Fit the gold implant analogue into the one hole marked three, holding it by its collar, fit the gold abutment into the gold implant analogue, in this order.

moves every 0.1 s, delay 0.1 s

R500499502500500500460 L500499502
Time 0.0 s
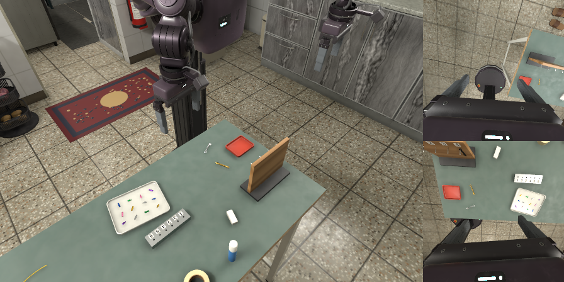C546 R479618387500600500436500423110e421528433 L587605438500600500436500423110e583529514

R498501500500497500460
R496505498499493499460
R492512495499487498500
R486518491498478498500
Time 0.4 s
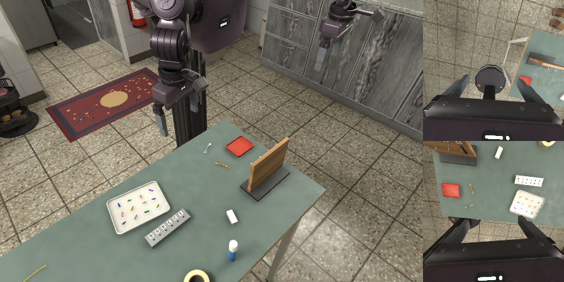C546 R478620386501600500442500418109e421529433 L587605438500600500436500423110e583529514

R482524487498471497460
R480528485498467497460
R478529484499465496460e503502493
R478530485499464496460 L500500502
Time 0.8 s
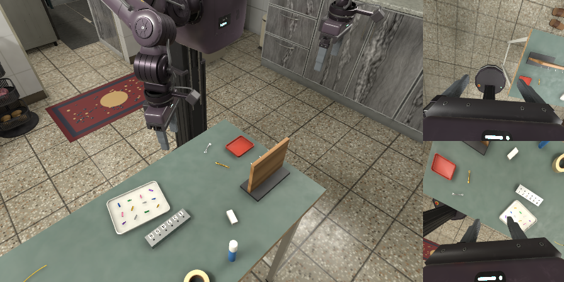C546 R470632380506600500484501401053e419531432 L587604438500600500436500423110e583529514

R477530485499464496464
R477530485500465496500
R476529484501465497500
R476529484501464497500
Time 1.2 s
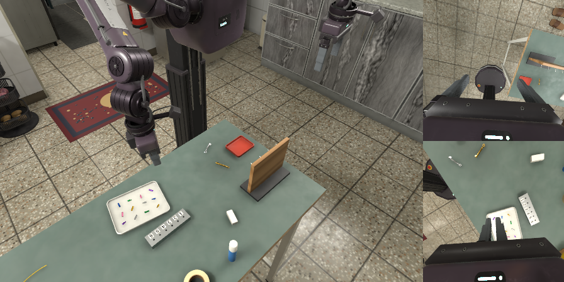C546 R458647371511599506544501410009e423534425 L587605438500600500436500423110e583529514

R477529484502464496500
R476530484502464497500
R476529484502466498500
R477526484502468498500e523522472
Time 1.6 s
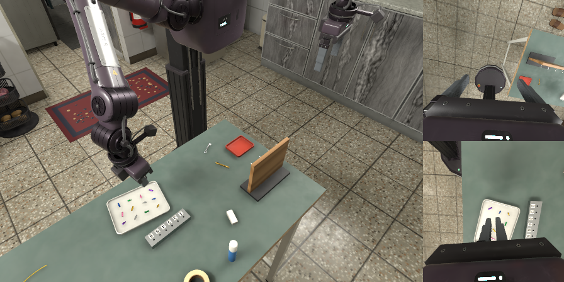C546 R449659364510598515581501441009e428539415 L587605438500600500436500423110e583529514

R481522488503472498500
R487517492503477498500
R492512496505482498500
R496507499507486499500
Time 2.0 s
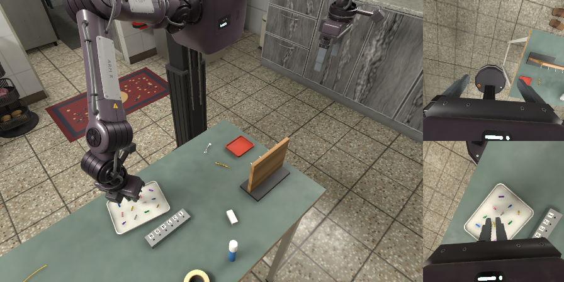C546 R441669358505596526598500480009e439550403 L587605438500600500436500423110e583529514

R499504501505490499500
hold
hold
hold
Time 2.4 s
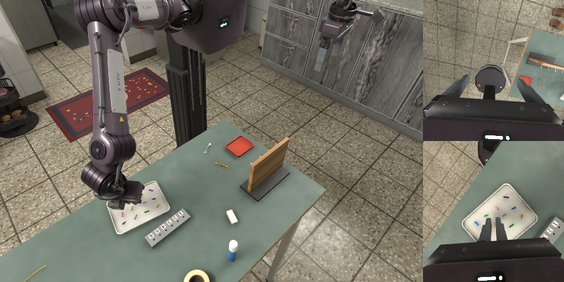C546 R441671358504595531599500489009e443553401 L587605438500600500436500423110e583529514

hold
R500499502
hold
hold
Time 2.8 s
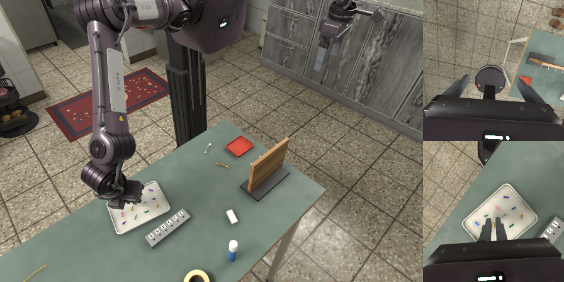C546 R441671358504595531599500489009e443552401 L587605438500600500436500423110e583529514

hold
R499497504
hold
hold
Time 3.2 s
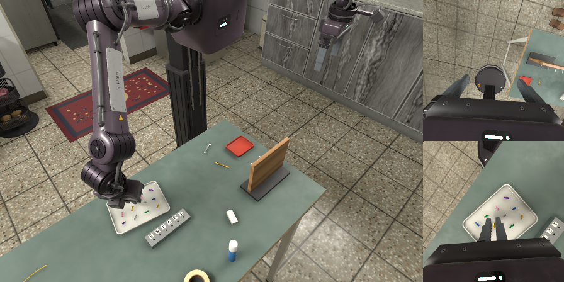C546 R441670359504595531599499489009e442552401 L587605438500600500436500423110e583529514

hold
hold
R500502501
R500506501
R500508501
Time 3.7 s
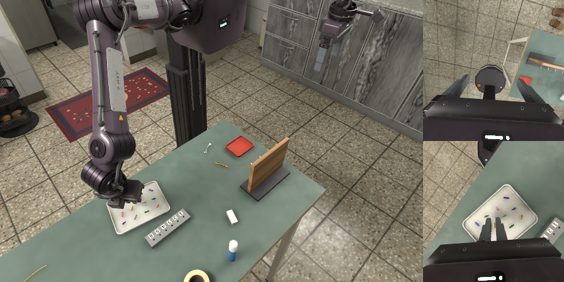C546 R441672358504595531599500489009e442553401 L587605438500600500436500423110e583529514

R499508500
R499506500
R500503502
hold
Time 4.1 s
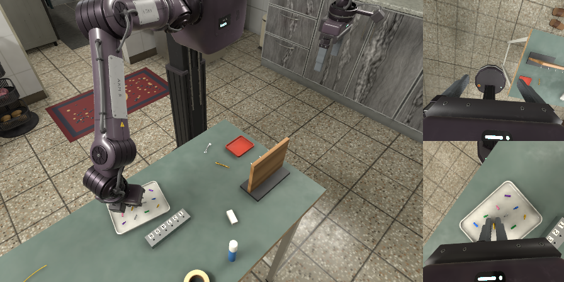C546 R441675358504595531599500489009e443556400 L587605438500600500436500423110e583529514

hold
hold
R500499501500500500497
hold
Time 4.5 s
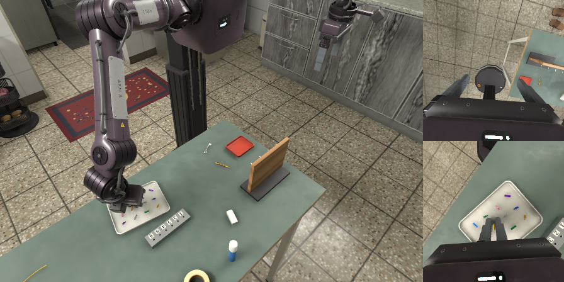C546 R441675358504595531599500489009e443556400 L587605438500600500436500423110e583529514

hold
hold
hold
hold
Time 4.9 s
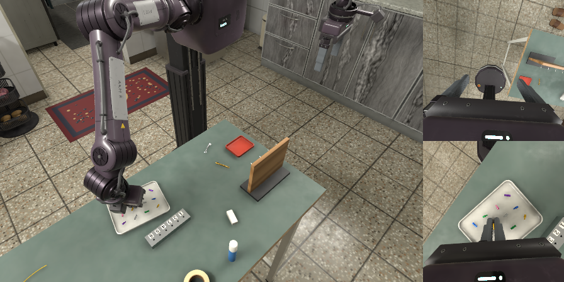C546 R441675358504595531599500489004e443556400 L587605438500600500436500423110e583529514

R499496502500500500496
R500493502500501500497
R501488502500508500500
R502484501500516500509
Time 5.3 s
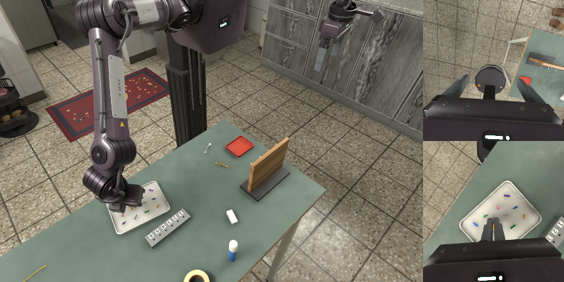C546 R441674358504595531599500486003e443555400 L587605438500600500436500423110e583529514

R505486500499520501500
R509491497497523501500
R513495494496528502500
R517496491496534503500
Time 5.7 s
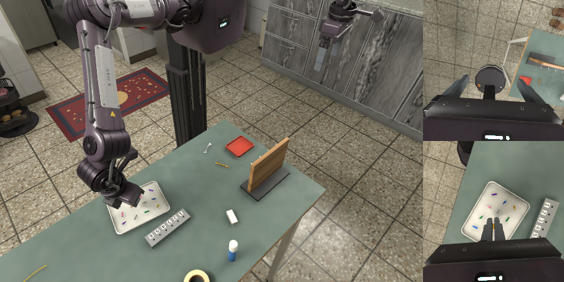C546 R445669355514596523586500449004e433554405 L587605438500600500436500423110e583529514

R518497489495537504509
R519497488495537505500
R519497489497537504500
R519497488499538502500
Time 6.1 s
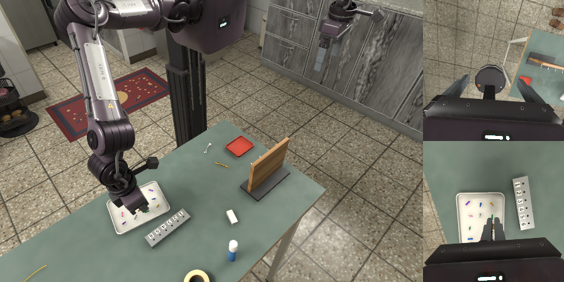C546 R453668350516598510551500414004e427557407 L587605438500600500436500423110e583529514

R519497487501537496500
R519496486501535490500
R520496485500533484500
R521496485498532480500
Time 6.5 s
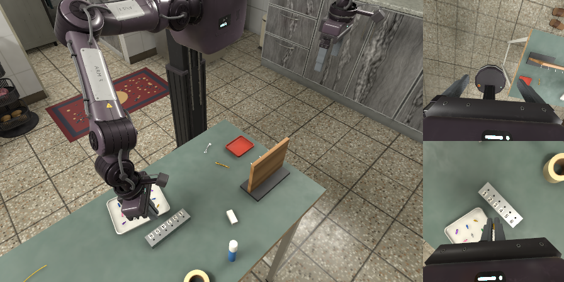C546 R462667343528596499498500400004e423562409 L587605438500600500436500423110e583529514

R520497486494532478500
R519497486492532479500
R519497487490531481500
R518497487489529483500
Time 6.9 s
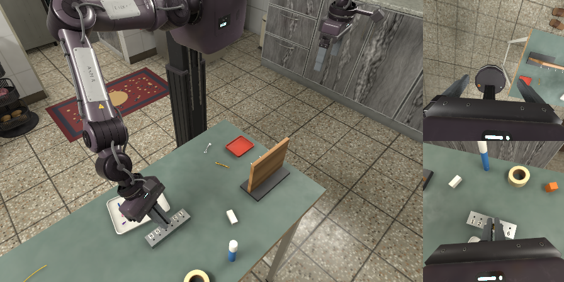C546 R472667335550580467446500416004e416562415 L587605438500600500436500423110e583529514

R514499491489523486500
R508502495490516490500
R503506498492508493500
R501508500494503494500
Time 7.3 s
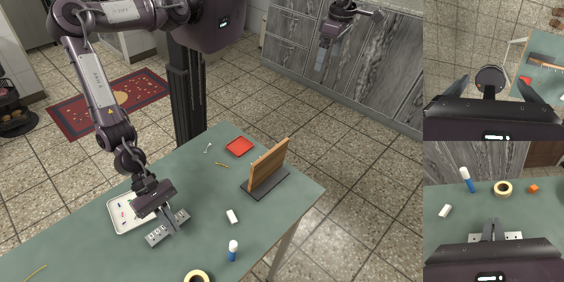C546 R476668332551565444426500432004e416565415 L587605438500600500436500423110e583529514

R500505502496501496500
hold
R500499502
hold
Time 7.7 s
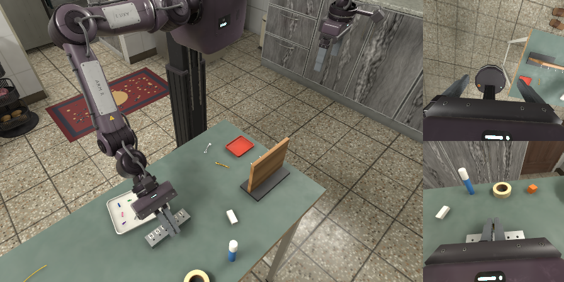C546 R476669332553561441426500433004e416566414 L587605438500600500436500423110e583529514

hold
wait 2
R499500502
R499502502
R499504502
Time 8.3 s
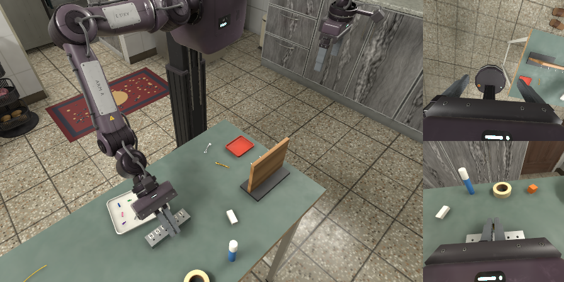C546 R476670332553561441426500433004e416567414 L587605438500600500436500423110e583529514

R499504502
R499503502
R499502502
R499501502
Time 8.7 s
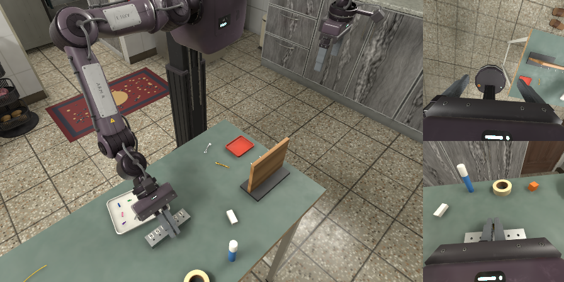C546 R475672332553561441426500433004e417568413 L587605438500600500436500423110e583529514

R499499503
R499498503500500501500
R498497503501500501500
R498496503502500501500
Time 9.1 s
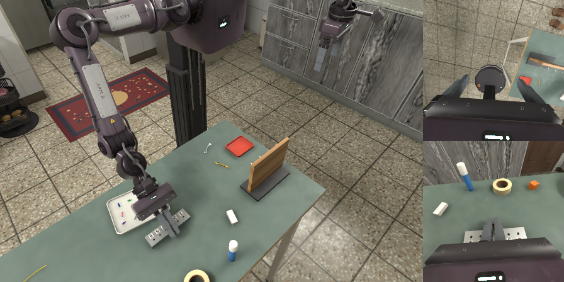C546 R475672333553562442426500433004e417567413 L587605438500600500436500423110e583529514

R498495503502500503500
R499495503503499504500
R499496503505499504500
R498498503506500505500
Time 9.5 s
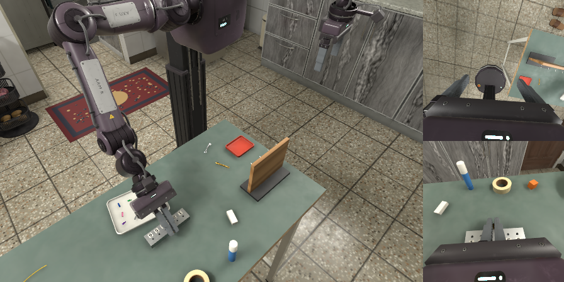C546 R474671334550567445426500432004e416565414 L587605438500600500436500423110e583529514

R498498502507501506500
R499498503507500507500
R499498503506500506500
R499499502504500504500
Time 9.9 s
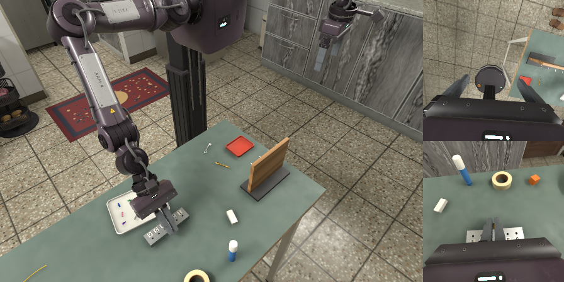C546 R474670334543576452426500433004e416564415 L587605438500600500436500423110e583529514

R500497501502500502500
R501494501
R500492503
R499493505501500500500
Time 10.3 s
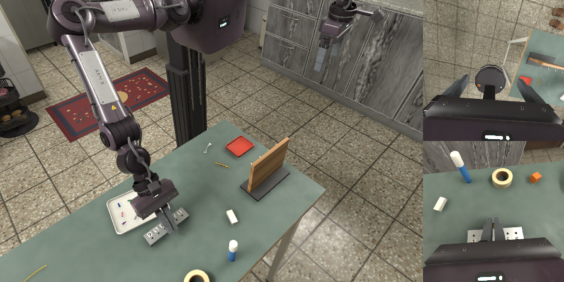C546 R474669334541579454426500433004e416563415 L587605438500600500436500423110e583529514

R499496509501500501500
R499498511501500502500
R498499510
R499499507501500501500
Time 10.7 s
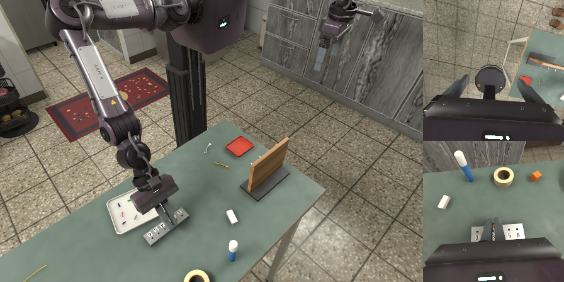C546 R473668337540580456426500433004e415560417 L587605438500600500436500423110e583529514

hold
hold
hold
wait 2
R500499501499500499500
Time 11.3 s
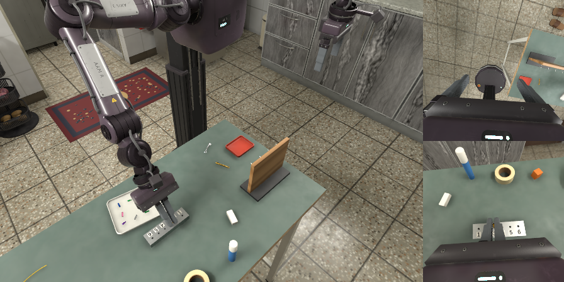C546 R473668338539581456426500433004e415560417 L587605438500600500436500423110e583529514

R500499499498500498500
R501500496497500497500
R502500493496500496500
R502500492495500496500
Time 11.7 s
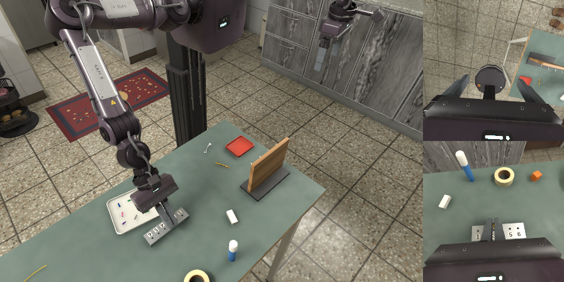C546 R474669336543577453426500433004e415561416 L587605438500600500436500423110e583529514

R502501493495500496500
R501502496496501496500
R499503499497501497500
R499504501
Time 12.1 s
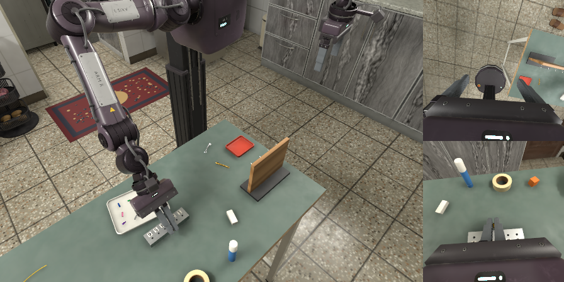C546 R474670334546572448425500434004e416564415 L587605438500600500436500423110e583529514

R499504502
R499503502
R499501502
R498499503
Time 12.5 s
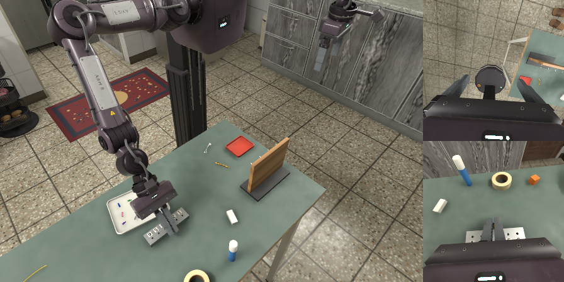C546 R474672334547572448425500433004e416565414 L587605438500600500436500423110e583529514

R498498504
R498498503500500501500
R499498502
R499497502501500501500
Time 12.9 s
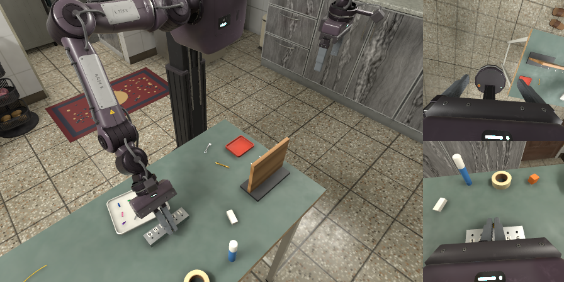C546 R473671334546572448425500434004e416564415 L587605438500600500436500423110e583529514

R499497503502500501500
R499497503502500502500
R499498503502500502500
R499498502503500503500
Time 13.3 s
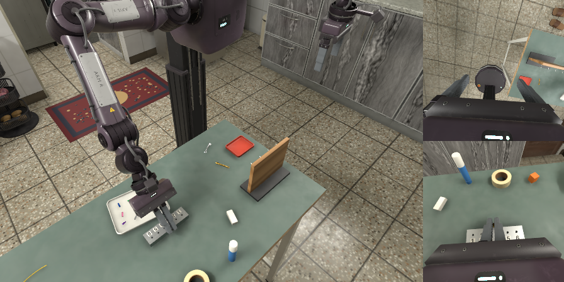C546 R473671335544575450425500434004e415563415 L587605438500600500436500423110e583529514

R499499502503500503500
R500498502503500502500
R500498502502500502500
R500496501
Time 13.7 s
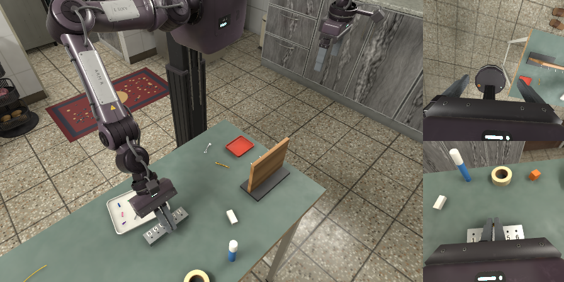C546 R473671335541579454425500434004e416563415 L587605438500600500436500423110e583529514

R500494501
R500493503
R500493505501500500500
R499496508501500501500
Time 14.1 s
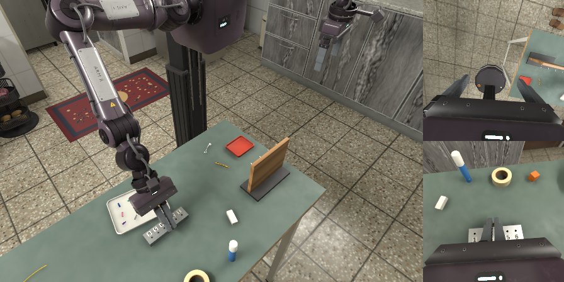C546 R473669336541579454425500434004e415562416 L587605438500600500436500423110e583529514

R498498511501500502500
R498499511501500501500
R498499508501499500500
hold
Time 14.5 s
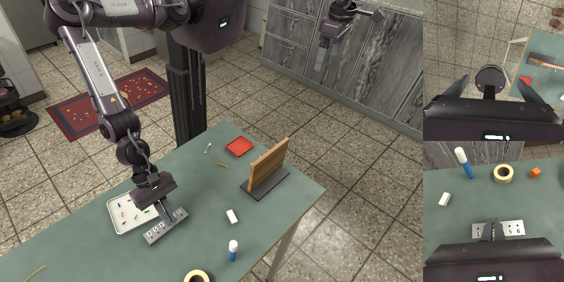C546 R472668339539580456425500433004e415559417 L587605438500600500436500423110e583529514

hold
hold
hold
hold
R500499502498500498504
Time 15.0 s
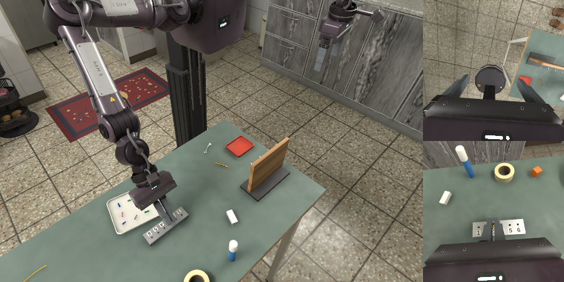C546 R472668340540581456426500433004e415559417 L587605438500600500436500423110e583529514

R500499502495500496500
R499499502490500492500
R498499503487500489500
R498499503489500490500
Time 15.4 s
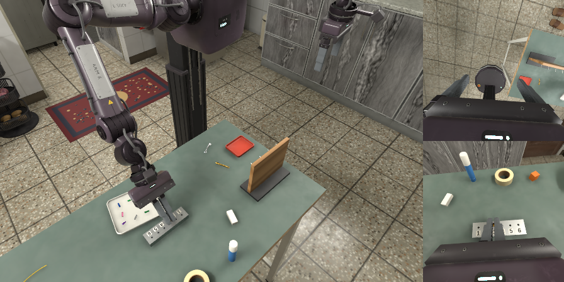C546 R472669340546572448426500433004e414559418 L587605438500600500436500423110e583529514

R499499503493500493500
R500499502496500496500
hold
hold
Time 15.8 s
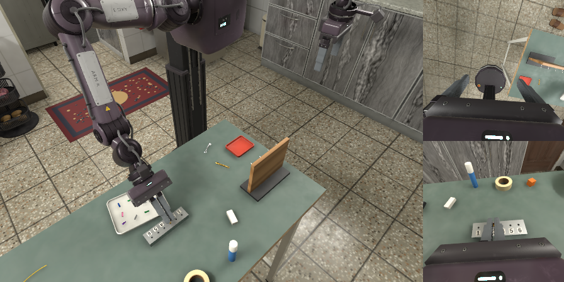C546 R471669341553562442426500433004e414561417 L587605438500600500436500423110e583529514

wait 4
R500499501
R500500501500500501500
hold
R500501502
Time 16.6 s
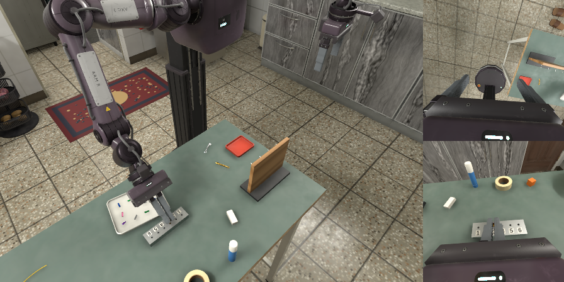C546 R471669340552563442426500433004e414561417 L587605438500600500436500423110e583529514

R499502502
R499503501
R500503501
R500503501
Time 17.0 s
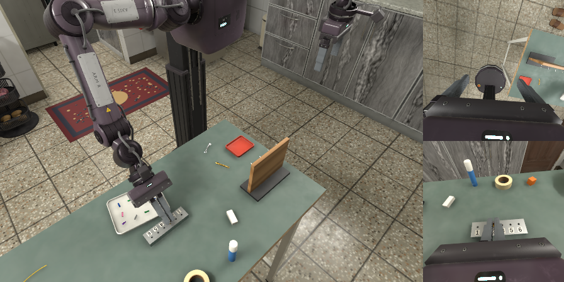C546 R471670340552563442426500433004e414562417 L587605438500600500436500423110e583529514

R500502502
R500501502
hold
hold
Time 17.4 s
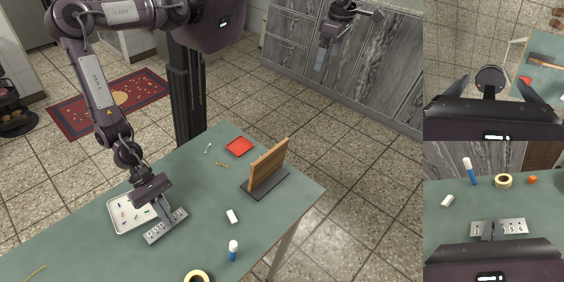C546 R471671340552562442426500433004e415563416 L587605438500600500436500423110e583529514

R500500502500500500510
R500500502501500500506
hold
R500500502500500500500
hold
R500499501
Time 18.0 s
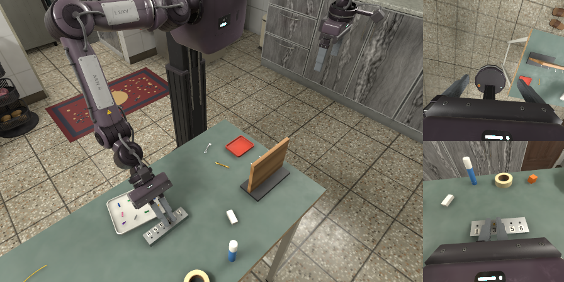C546 R471671341552563442426500433009e415563416 L587605438500600500436500423110e583529514

R500496501500502500500
R500491501500504500500
R499488501501507501500
R498488503504510503500
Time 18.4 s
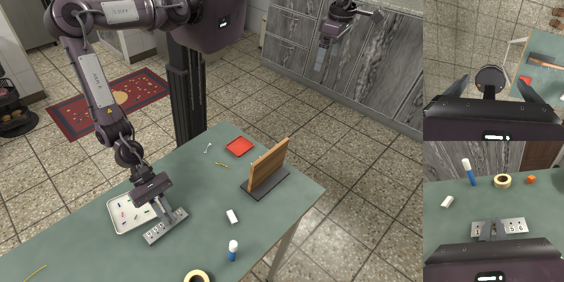C546 R471669340549563440423500436009e414561417 L587605438500600500436500423110e583529514

R495492507509514506500
R493498510514518509500
R491501512519520510500
R488502514523523509500
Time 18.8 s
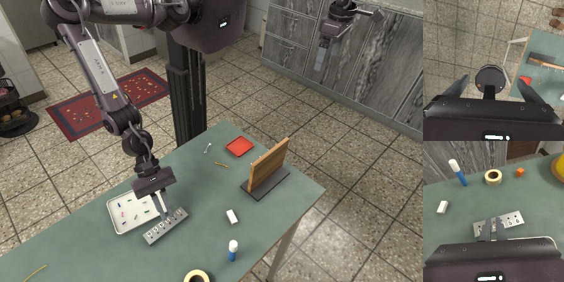C546 R469667343528577443410500456009e413557420 L587605438500600500436500423110e583529514

R487503515525525508500
R486503515526525506500
R486503516526524503500
R487503516526523501500
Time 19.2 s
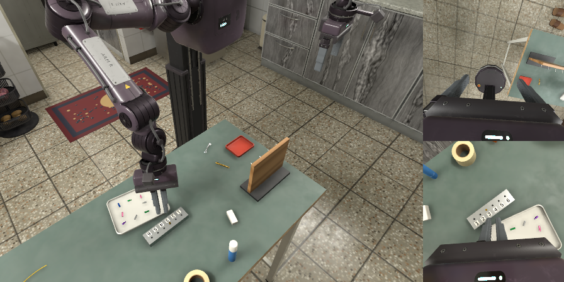C546 R463669349503595470400501492009e416564415 L587605438500600500436500423110e583529514

R490503514522521500500
R493504512516518499500
R496506508509516498500
R497509505504514499500
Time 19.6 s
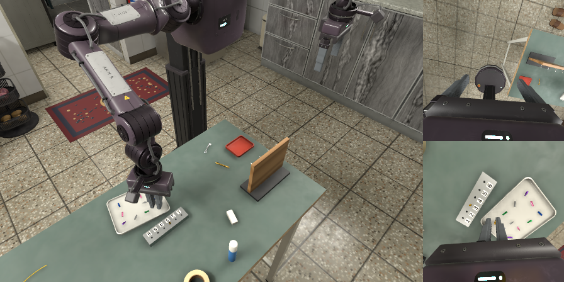C546 R459670354499600497402500519009e419570411 L587605438500600500436500423110e583529514

R498508503501510500500
R499503501
hold
R500499502500500500500
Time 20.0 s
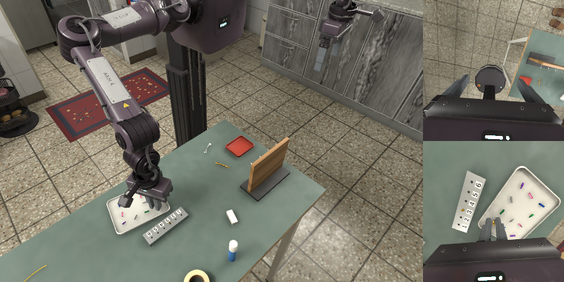C546 R458674355500600500406500533009e420572410 L587605438500600500436500423110e583529514

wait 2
R500500501
R500501501
R500503502
R501504502
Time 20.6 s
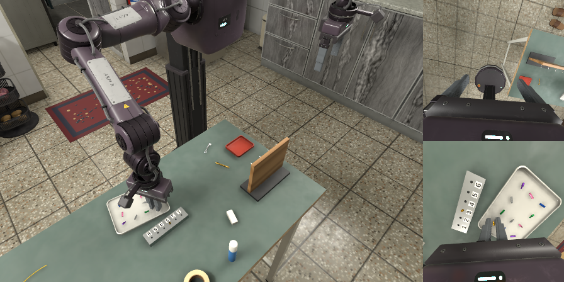C546 R458674355500600500406500534009e420572410 L587605438500600500436500423110e583529514

R501504502
R500502502
hold
hold
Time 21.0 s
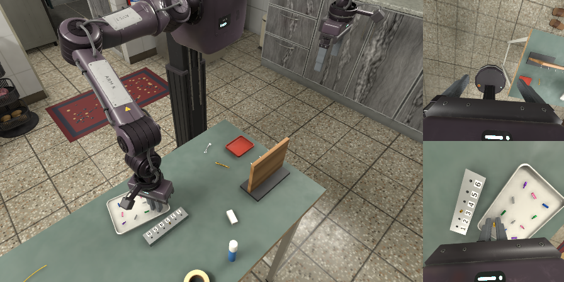C546 R459676355500600500406500533009e420573409 L587605438500600500436500423110e583529514

R499499502500501500497
hold
hold
R500499501
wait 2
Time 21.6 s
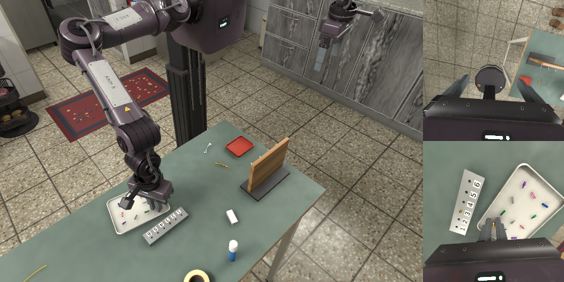C546 R459676355500600500406500534009e420573409 L587605438500600500436500423110e583529514

hold
hold
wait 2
R500497502
R500495502500498500500
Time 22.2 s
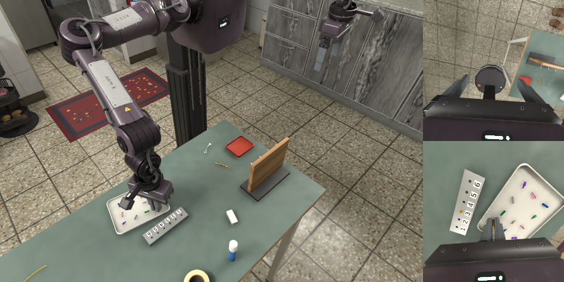C546 R459676355500600500406500534004e420573409 L587605438500600500436500423110e583529514

R500489501499492500500
R502485500499486500500
R504486496497482500500
R506490492494481501500
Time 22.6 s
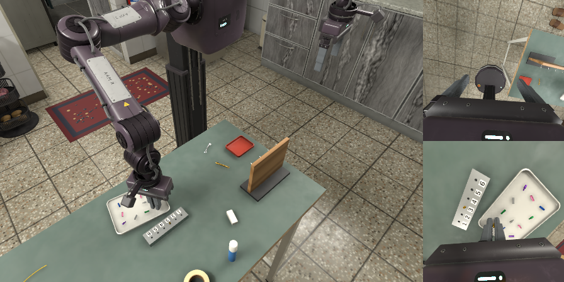C546 R459672355500600499403500523004e420572410 L587605438500600500436500423110e583529514

R510494486489477501500
R514495481485472499500
R516495479484470497500
R516494478483469495500
